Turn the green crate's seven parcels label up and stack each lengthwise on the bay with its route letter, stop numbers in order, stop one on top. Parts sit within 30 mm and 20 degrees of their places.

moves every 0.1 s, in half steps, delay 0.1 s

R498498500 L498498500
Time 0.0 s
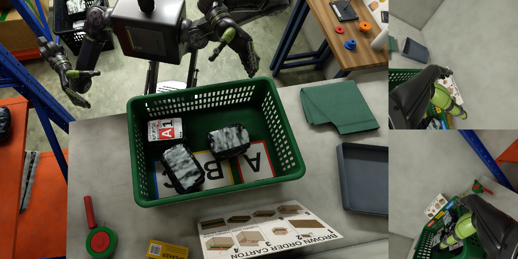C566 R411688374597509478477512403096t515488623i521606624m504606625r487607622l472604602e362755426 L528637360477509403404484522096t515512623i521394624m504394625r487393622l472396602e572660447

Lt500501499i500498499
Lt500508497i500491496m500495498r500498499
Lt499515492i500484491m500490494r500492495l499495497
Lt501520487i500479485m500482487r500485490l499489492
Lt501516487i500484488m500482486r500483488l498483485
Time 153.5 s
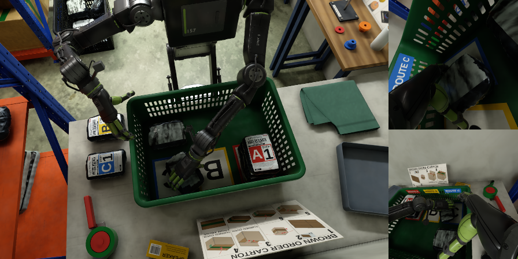C566 R451690348570570515506516401096t515469612i521624612m504625613r488625609l471619590e381688423 L494762313515596478587497549096t515528614i521380615m504380617r487379613l471382591e554695391

Lt500497502m500506504r500506504l501504504
Lt500497502m500505503r500505503l500504504
Lt500496502m500500499r500506503l500505504
Lt500496502m500498498r500505503l500505504
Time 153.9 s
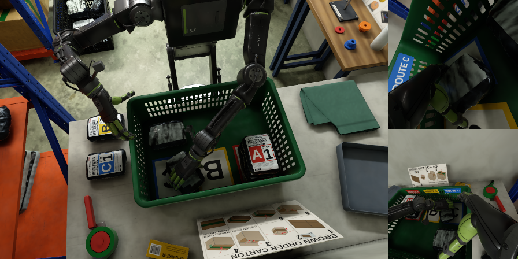C566 R451690348570570515506516401096t515469612i521624612m504625613r488625609l471619590e381688423 L494762313516596478587497549096t515524616i521380615m504386621r487386618l472386595e554695391

Lt500496502r500505503l500505503
Lt500497502r500499499l500504503
Lt500497502l500505503
Lt500497502l500504503
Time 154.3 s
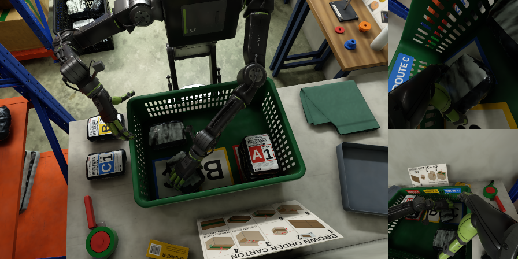C566 R451690348570570515506516401096t515469612i521624612m504625613r488625609l471619590e381688423 L494762313516596478587497549096t515520619i521380615m504384619r487389619l472392600e554695391

Lr500499500l500504503
Lt500496502r500499500
Lt500492502i500504502m500502501l500494496
Lt501481504i500509504m500505501r500501500
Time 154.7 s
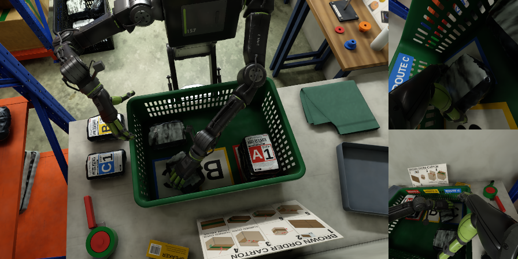C566 R451690348570570515506516401096t515469612i521624612m504625613r488625609l471619590e381688423 L494762313516596478587497549096t514517620i521380615m504384619r487387618l472397603e554695391

Lt501470505i500514506m500508502r500502500
Lt501469504i500516506m500509502r500503501
Lr500505502
hold
Lt500471503r500504501
Lr500502501
hold
Li500514505r501503501
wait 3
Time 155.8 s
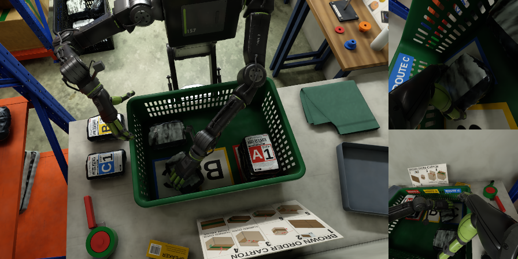C566 R451690348570570515506516401096t515469612i521624612m504625613r488625609l471619590e381688423 L494762313516596478587497549096t515512622i521383616m504386620r488388618l472390598e554695391

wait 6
R506494505509502493500t501495495i500506495m500506495r500506495l499504495 L500488504
R511490509519502486500 L500474504
R513488511525504482500m500504496 L502458502
R515486513526504480500t500498498l499503496 L502446504m501509502r500504501
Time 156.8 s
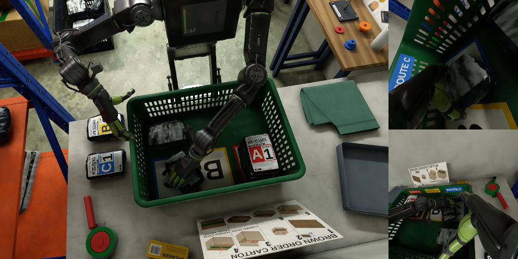C566 R452690349572566518506521402096t515466610i521627609m504628611r488628607l471620589e381687423 L494761313516596479587497549096t515512622i521383616m504386620r488387618l472390598e556695390

R515486513528504480500 L497436516498506504500
R517488513528504480500l499503496 L492432529497514510500e550480492
R517490513528504478500 L498428530493518517500m500509502r500505502e562486497
R519490510528504478500t500500499l499503496 L506428528490520521500e564494503
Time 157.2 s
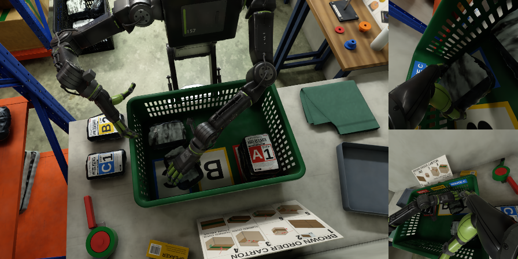C566 R456687351583548529508542409096t515464607i521630607m504630608r487631605l471621588e381686421 L493748316511596476589501545096t515512622i521383616m504386620r488388618l472390598e564690388

R519492510530504477500l499503496 L510424523488520525500e565498509
R519494508530504477500 L514428521486518525500e561502513
R521496508528504480500l499503496 L518432521486516525500e557504515
R523496506528504480500l499503496 L522430520486516525500i499513505r500504501
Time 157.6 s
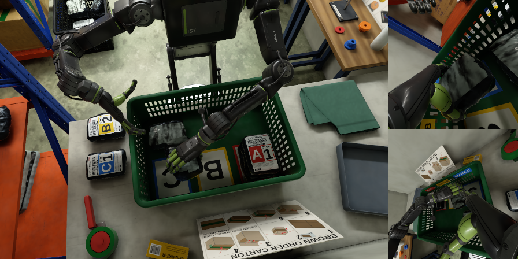C566 R460685353590526535514559421096t515464606i521630607m504630608r487631605l470622587e382689420 L493733320491594467593519531096t515512622i521383616m504386620r488388619l472390598e579690390

R523496506528504478500 L524430522486516525500
R523498506528504478500 L524432522486514525500
R527500506528504478500 L524430524484514527500r500505502
R528502504528504480500 L526430526484512527500
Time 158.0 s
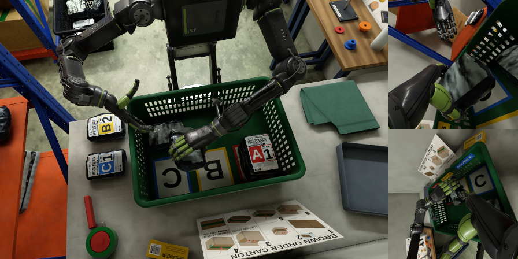C566 R465683354594502535523572435096t515464606i521630607m504630608r487631605l470623586e384692419 L497718324470586459590539517096t515512622i521383616m504386620r488388618l472390598e591692395

R530504502528504480500 L528428528484512527500
R532506501528504478500 L529428530484512525500r500504501
R536508501528506478500 L529428532484510525500
R538512501528506478500 L529430532484510525500e520526528
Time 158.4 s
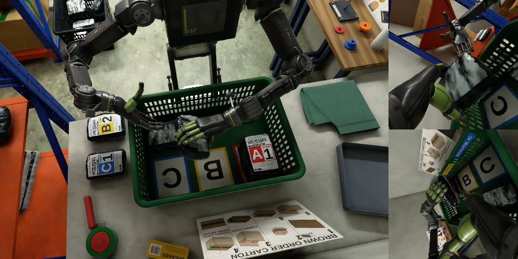C566 R471684354593480531534580451096t515464606i521630607m504630608r488631605l470623586e387698418 L502703330450573453582558502096t515512622i521383616m504386620r487388619l472390598e599697402

R542514499528504478500 L527436530486510525500e514526525
R548518496528504478500 L527440530486508523500r500505502
R552520494526504480500 L524446528488508521500
R554520496525504482500 L522450524490508519500
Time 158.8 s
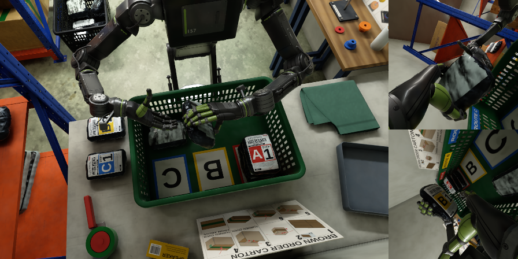C566 R480686352588458521546582467096t515464606i521630607m504630608r488631605l470623586e392707417 L507688336435556449570571489096t515512622i521383616m504386620r487388618l472390598e603703408

R552520494521506482500 L520456522489506517500
R546518496517504485500 L516464521491504515500r500503501
R528512500 L509476515495502510500
R510502501504502498500 L504490506
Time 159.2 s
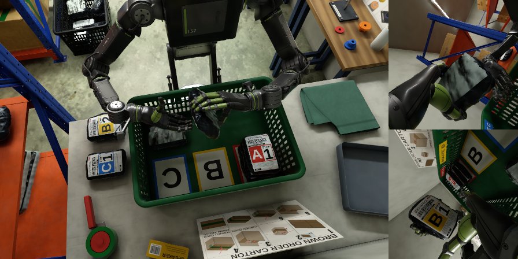C566 R489690350583445511556580478096t515464606i521630607m504630608r488631605l470623586e399715416 L511680340427544448561577481096t515512622i521383616m504386620r487388619l472390598e603708412

hold
hold
hold
hold
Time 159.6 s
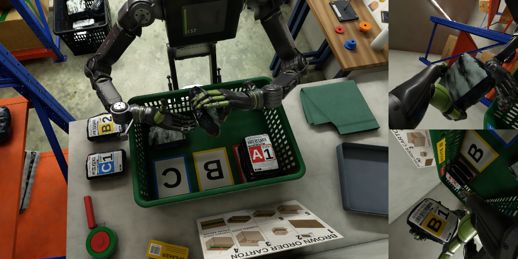C566 R492691350582443509558579480096t515464606i521630607m504630608r488631605l470623586e400716416 L511678341425541448558579480096t515512622i521383616m504386620r487388619l472390598e602709412

R516486501500494504500t500505505i500494504m500495504r500495505l501498502
R534472497500488506500
R542466497502488504500i500496504m500496504
R542468499502490504500t500500499i500501500m500501500r500498501
